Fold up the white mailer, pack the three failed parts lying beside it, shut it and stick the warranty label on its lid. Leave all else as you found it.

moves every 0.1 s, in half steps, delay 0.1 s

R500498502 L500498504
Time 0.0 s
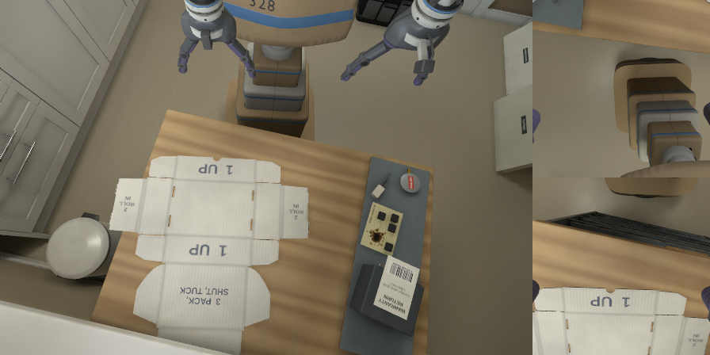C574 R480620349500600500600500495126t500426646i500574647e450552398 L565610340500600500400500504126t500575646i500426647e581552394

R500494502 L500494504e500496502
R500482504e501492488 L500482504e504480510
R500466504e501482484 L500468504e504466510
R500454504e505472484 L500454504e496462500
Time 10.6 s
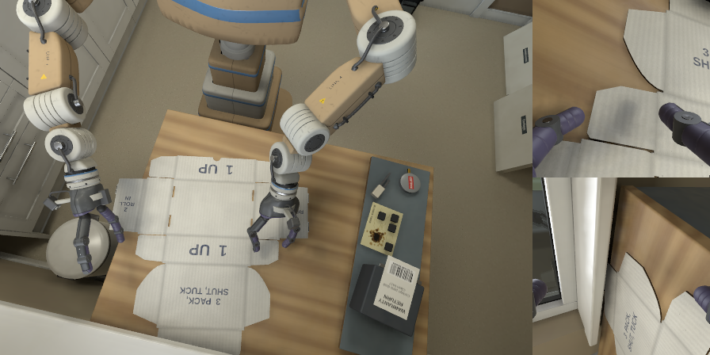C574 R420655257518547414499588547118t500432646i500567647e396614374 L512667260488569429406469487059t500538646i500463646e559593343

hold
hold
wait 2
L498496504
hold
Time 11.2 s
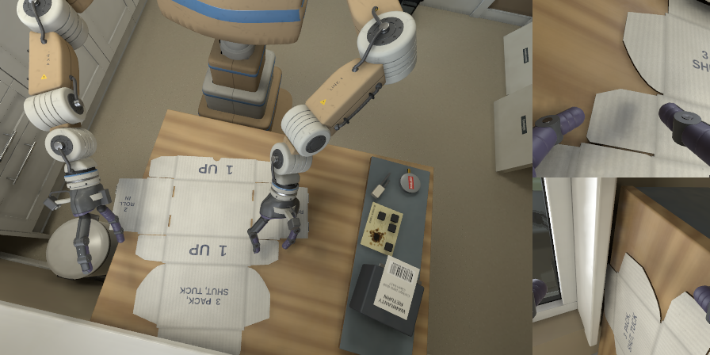C574 R420655257518547413499588547118t500432646i500567647e396614374 L512667260487568428406469487059t500538646i500463646e559593343

hold
hold
R502512506 L502512504
R504528506 L502526506
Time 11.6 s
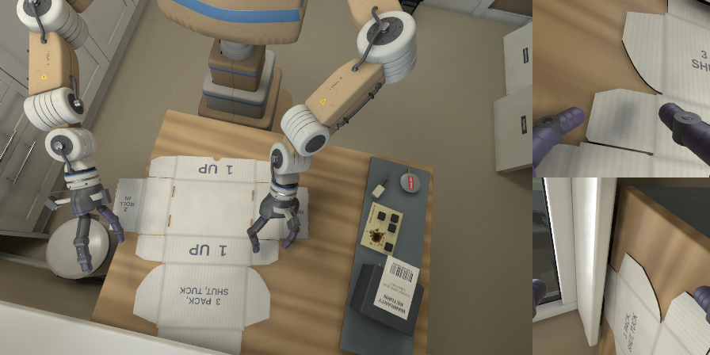C574 R420655257518547413499588547118t500432646i500567647e396614374 L511667260487568428406469487059t500539646i500463646e559593343

R502528506 L502528504
R500518508 L502518504
R500508508
Ri500503499 L498508504
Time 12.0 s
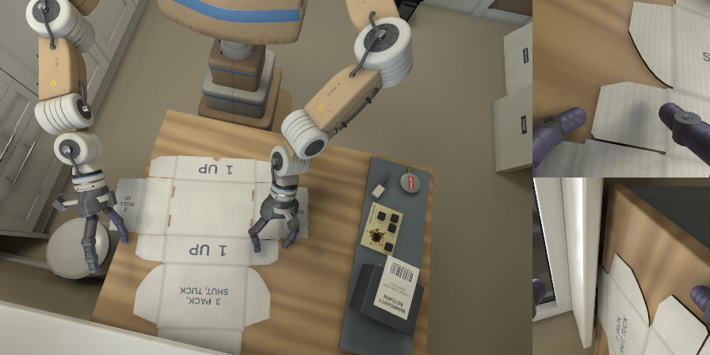C574 R420661258518547413499588547115t500432646i500564647e398617374 L512671260488568428406469487057t500538646i500465646e559596343

Ri500505499 Li500497501
Ri500506499 Li500496502
R500502506i500508498 L496506506i500495502
R501500514 L491504512
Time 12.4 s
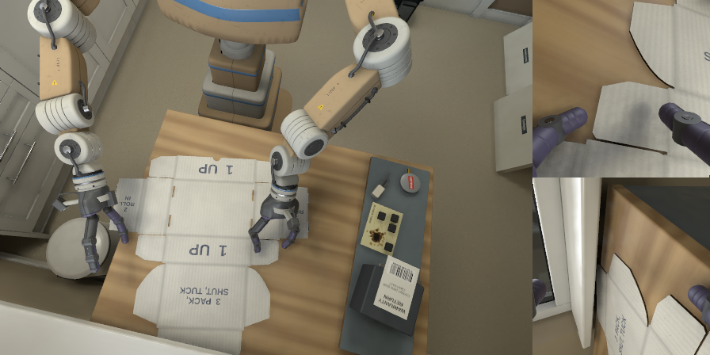C574 R420661258518547414499588547114t500432646i500563648e398617374 L512671260488568428405470487057t500539646i500465646e559596343

R499498526500500498500i500510497 L485504521i500494502
R494498540502498498500 L481504531
R486500551506496498500i500511497 L482504537504502504500i500494501
R477502567510494496500i500511497 L480502549506506508500
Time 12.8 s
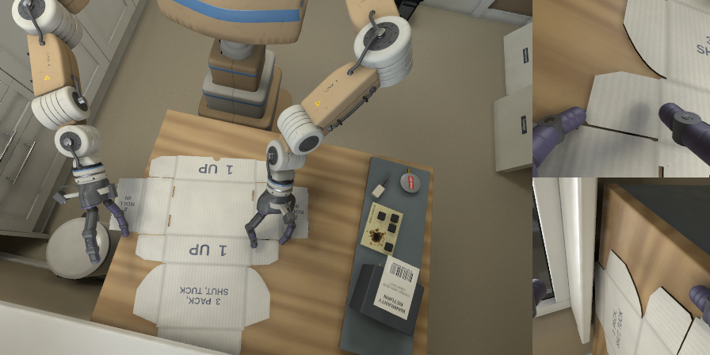C574 R419661263519547414499588548115t500432646i500564647e390618376 L510671264488568428405470488058t500539646i500464647e558595343

R472504583512494495500i500511497 L477502561509512512500
R469508594512492495500i500512497 L474502573511514513500i500494501
R470508592512492495500 L470502578513514513500
R470506590512492497500i500509497 L470502580513514511500
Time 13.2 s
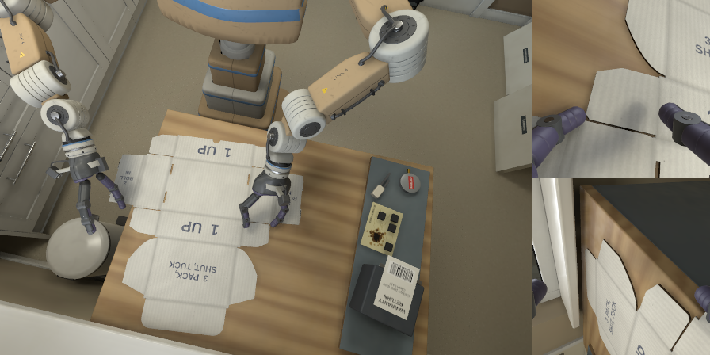C574 R413662280524553419500584555122t500432646i500570646e372617386 L504670277477570432407464494059t500539646i500463647e564593344

R472504589514492497500i500503498 L470502582513514511500i500494500
R472504589514492495500i500498500 L468502584515516511500
R472504589512492497500i500493502 L468502582515516511500
R472502589512492497500i500493502 L468502582514514509500e510498504
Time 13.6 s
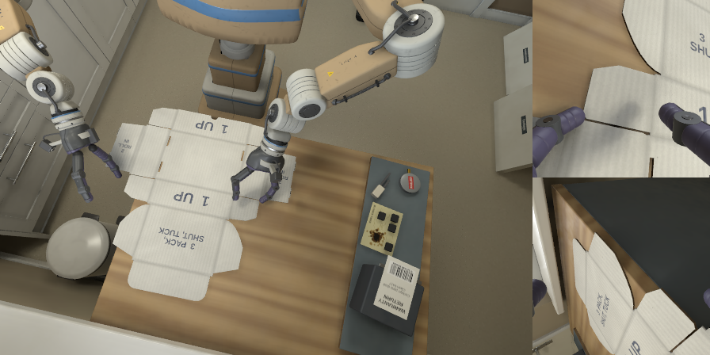C574 R407663299529559425499579562125t500432646i500574645e359616398 L497670293465573441409458501059t500539646i500463646e569591345

R474500589514494497500 L470502580514514509500i500494501e504496502
R478500581512494497500 L472502575514514507500
R481500571510494498500 L475502565512512505500
R485500553508496500500 L480504551510508506500
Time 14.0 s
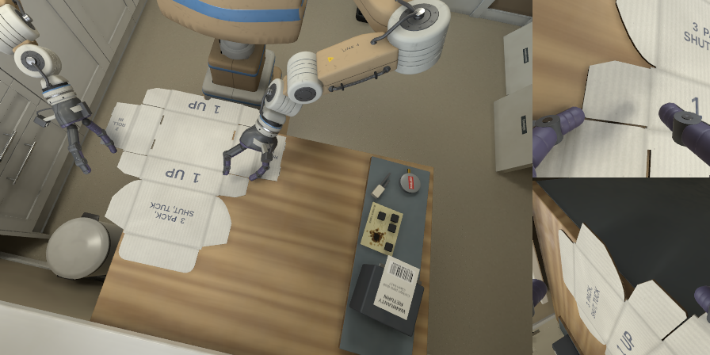C574 R402664317533564431497574568119t500432646i500568646e350614411 L491669308456575451412453506059t500539646i500462646e571590346

R492500538506496500500 L486504539508506504500i500494501
R497498520504498500500 L493504522506504502500
R500498508 Li500493501
L500504506
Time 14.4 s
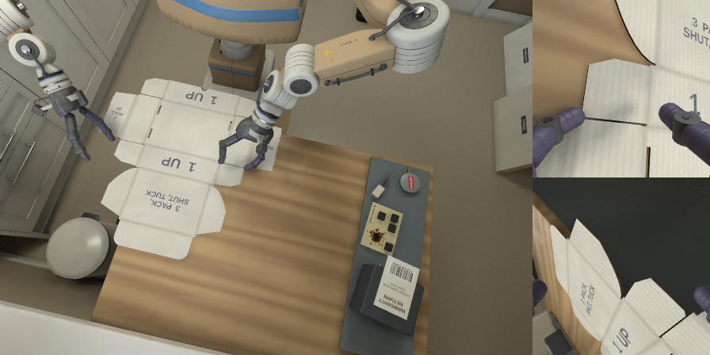C574 R400664323535567434496571570119t500432646i500567646e347612417 L488669314454577455413452507059t500539646i500463646e570589346

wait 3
R502496502 Li500493501
R502494504
hold
R502496502
Li500492501
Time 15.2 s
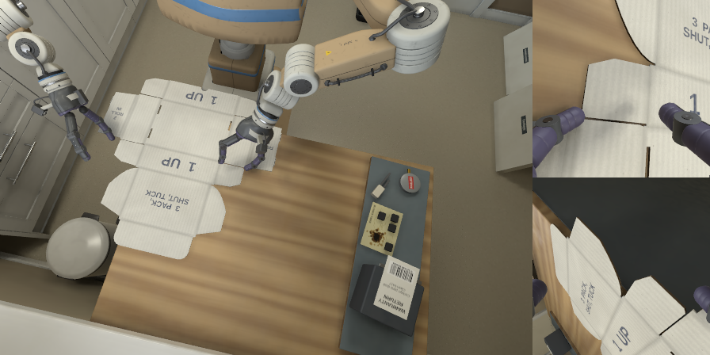C574 R400664324535567434496571570119t500432646i500567646e347612417 L488669314454577455413452507059t500539646i500463646e570589346

hold
R502492502 L500500506
R502480502e504496498 L500488506e512516497
R502464502e506488498 L500470506e518516499
R502450502e506478498 L502452504i500499500e516500501
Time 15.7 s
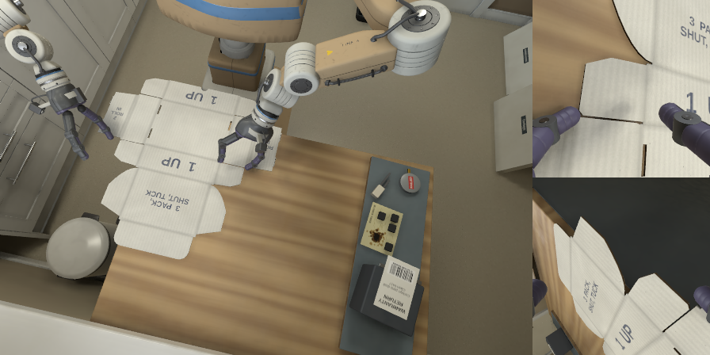C574 R400661324535567434497571570119t500432646i500567646e347612417 L488667315454577456413452507065t500539646i500457647e571590346

R502444502e506474496 L502442502500500502500i500505499e512490503
R502448502e506474496 L502448502i500506499e510488504
R502456502e506474496 L502456502e504486502
R502462502e506474496 L502462502i500503500e502486502
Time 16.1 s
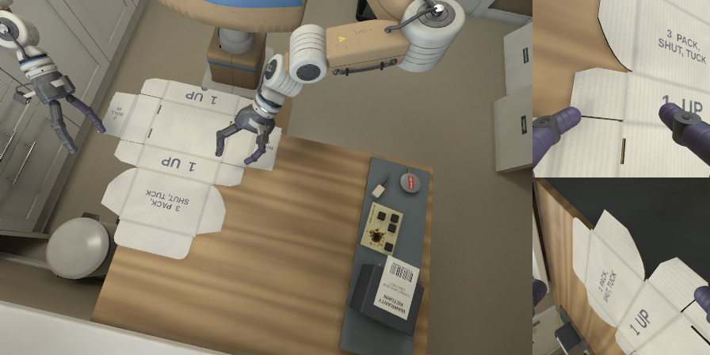C574 R400650324535567434496571570119t500432646i500567646e348606417 L488656315453577456413451507062t500539646i500460647e574588346

R500462502e506476496 L502462502e502488502
R502462502e506478496 L502462502i500501500e502492502
R502472502e508484496 L502474502e500502502
Re508494498 Le500510502
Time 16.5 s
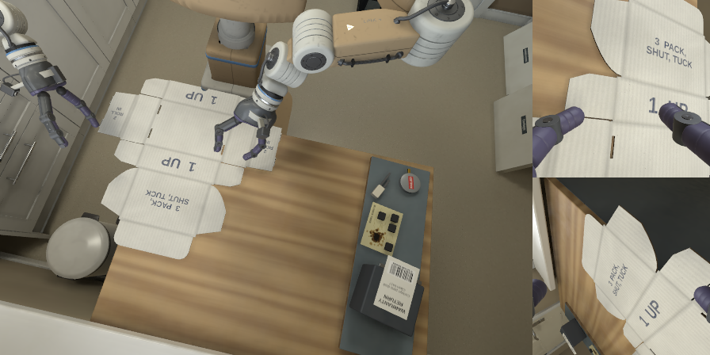C574 R400643324535567434496571570119t500432646i500567646e349601417 L488649315453577456413451507060t500539646i500462647e575585347

hold
hold
hold
hold
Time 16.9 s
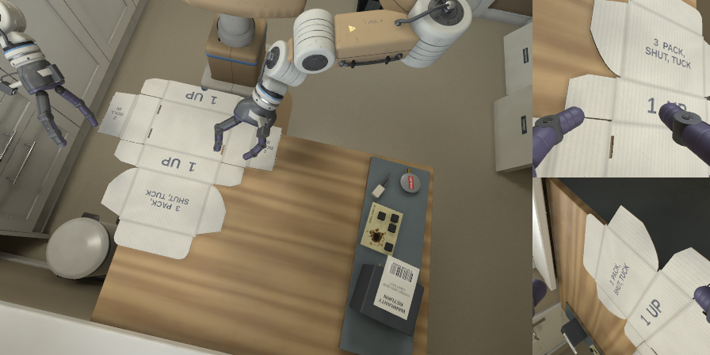C574 R400643324535567434496571570119t500432646i500567646e349600418 L488648315453577456413451507060t500539646i500462647e575587347

R526508537504492496500t500507500i500493500 L473508521514504503500t500493500i500507500
R550522572508486492500t500512500i500488500 L444522539526506505500t500488500i500512500
R556530585510484490500i500488500 L432528545530508507500t500488500i500512500
R558530587511482487500t500507500i500488500 L432530545532508506500t500488500i500512500
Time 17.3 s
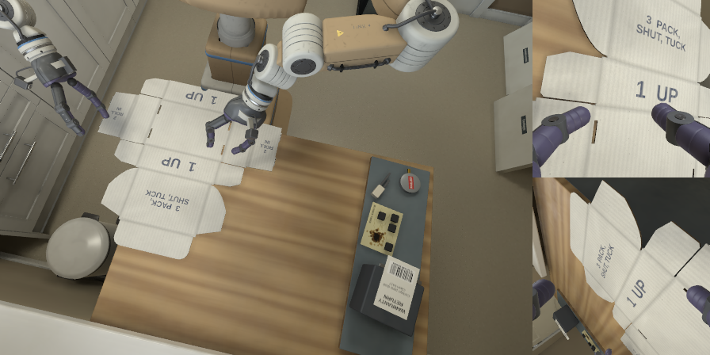C574 R407646333541568439495569573102t500441646i500559647e348601421 L480652320450580468415448503044t500530646i500470647e570588346

R560530585511482487500t500505500i500488500 L434528545532508508500t500487500i500512500
R560530587511482487500t500504500i500488500 L432530545532508508500t500489500i500512500
R558528583511482487500t500506500i500495500 L434528543532508506500t500494498i500509497
R560530585511482487500t500507500i500495500 L438530543530508507500t500497500i500504500
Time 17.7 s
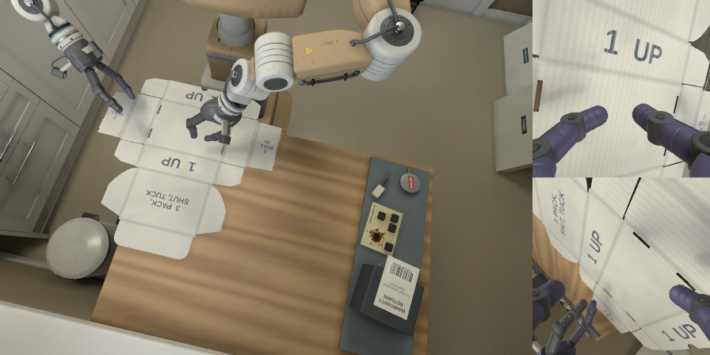C574 R419653352554568451491563577081t500447646i500545647e346603428 L464659330444583491417444495016t500516646i500483647e558593344

R560530585511482489500t500509500i500496500 L456534532522506507500t500494498i500508497
R560530585511482489500t500498500i500498500 L475536519512502503500t500487496i500516494
R562532583511482487500t500503500i500489499 L492534508504500502500t500498499i500503499
R560536577510484490500t500501500i500499500 L500530504t500504502i500495503
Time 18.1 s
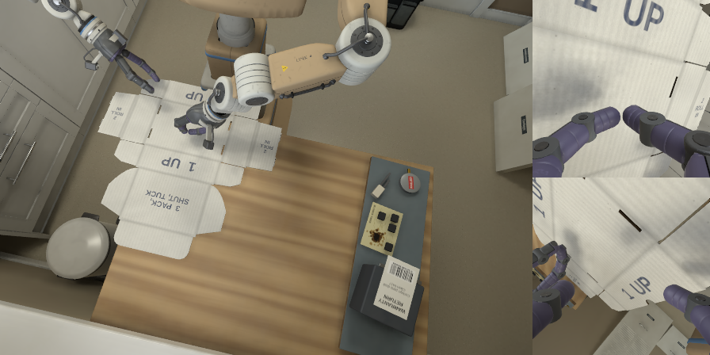C574 R432660371566566464486557581073t500453646i500542647e346606433 L455667336442581505419443489000t500507643i500494643e549599345

R556548549508494494500t500504500 L502526502
R553562517506504498500t500504500 L502520502
R546564490502510500500 L504518502
R535556476500512502500e533550478 L504518502t500501500
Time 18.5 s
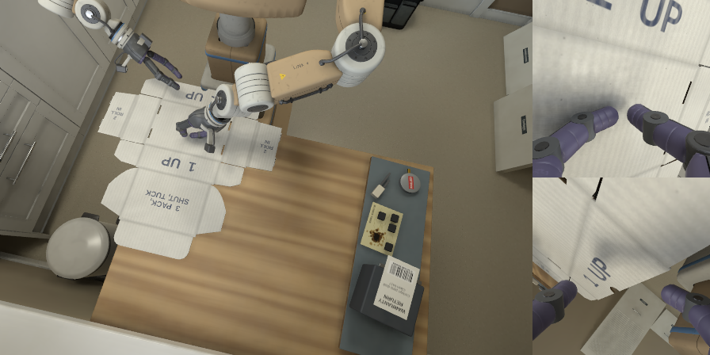C574 R444672379569565469486554583067t500457646i500541647e350615433 L455672336441581505419442489005t500513646i500491645e548603346

R516530463500510502500e521526471 L502516500i500493503
R498500456e511506469 L498514500i500490504
R495490470 Li500487505
Li500485505
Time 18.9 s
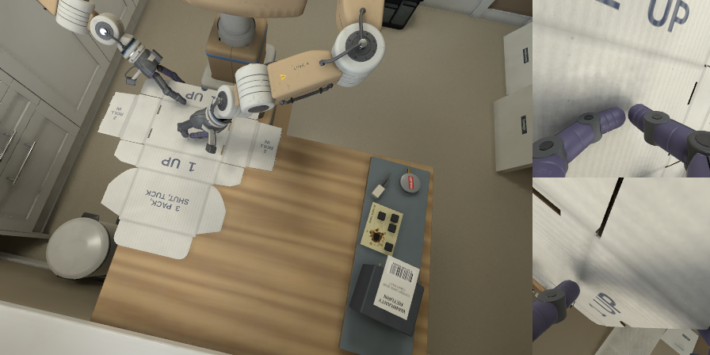C574 R447677371567566465491554584066t500458646i500541647e355622428 L456673336442581505419443489002t500514646i500496643e548603346

Li500483506
Li500481506
Li500480506
Li500478507
R498498500 Li500477507
R498500500 Li500476507
Li500474507
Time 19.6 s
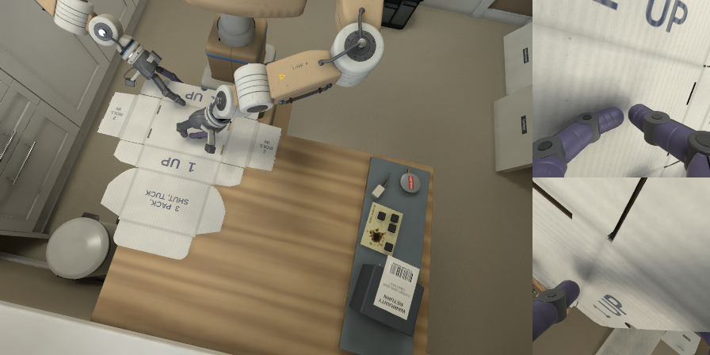C574 R446677370567566465491554584066t500458646i500541647e355622427 L455673336442581505419443489003t500514646i500494644e548603346

Li500473507
Li500472507
Li500470507
R500486498 Li500469507
R500468494 Li500468507
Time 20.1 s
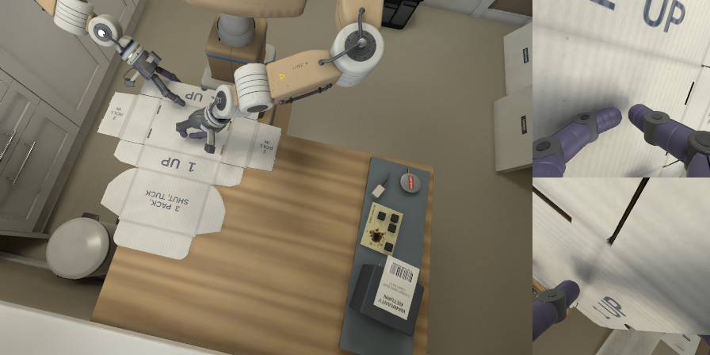C574 R446677370567566466491554584066t500458646i500541647e355622428 L455673336442581504419442490005t500514646i500493644e548603346

R500456494 Li500467507
R500450494500502500500 Li500466507
R500448492502506502500i500498500 Li500465507
R497450486504512504500i500496500
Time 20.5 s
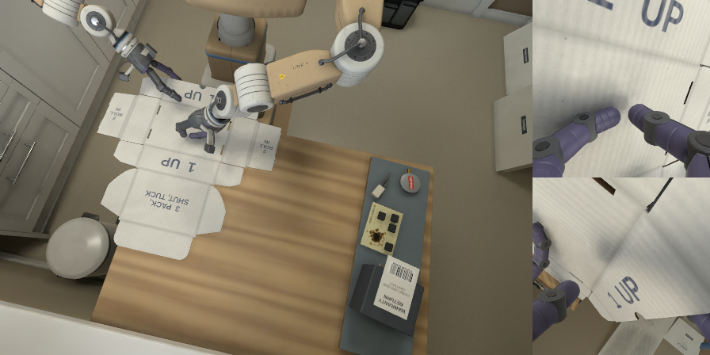C574 R446668369566566465492554584070t500458646i500545646e354618425 L455672336441581504419442490005t500514646i500492644e548603346

R495452478504516506500i500494500 Li500463507
R493456470504518506500i500493500 Li500462507
R490462464504518504500i500491500
R490470460502514504500i500489500 Li500461507
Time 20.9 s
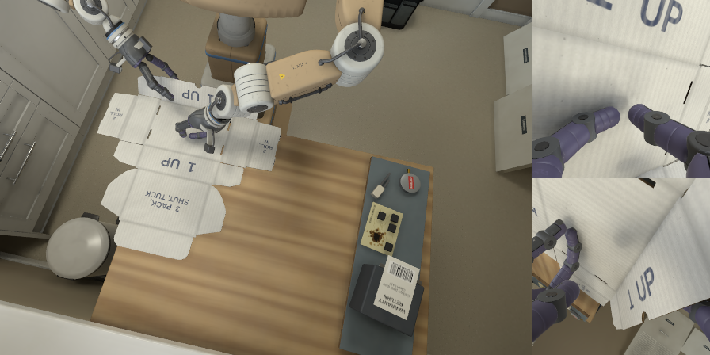C574 R444660364559569459500551586072t500458646i500548647e354614419 L455672336441581504419442490006t500514646i500491644e548603346

R490480454502510504500i500488500
R490488450i500486499 Li500461507
R490498450i500485499 Li500461507
R490506450i500486499 Li500460507
